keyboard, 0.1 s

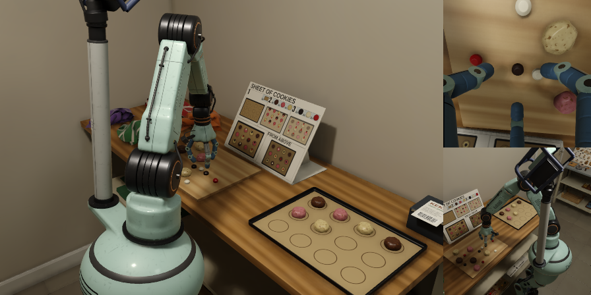R -81 719 1353, 0 100 -1, -29 1 96, 64, tips 0 -40 146, 34 20 147, -35 20 147. Base. Camera 797, -1 44 90, 100 2 0

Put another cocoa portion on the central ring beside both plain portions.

> a18 w16 x1
